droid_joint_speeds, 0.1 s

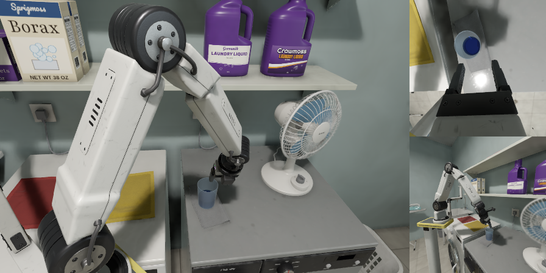R joints 12 22 123 52 33 -101, 524 -8 161, 30 37 -88, 71 -70 -6, 50. Camera 40 -282 643, 70 50 -52, 60 -80 5

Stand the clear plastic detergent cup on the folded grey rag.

[0.02, -0.04, 0.01, -0.03, 0.02, 0.02, 0.26]
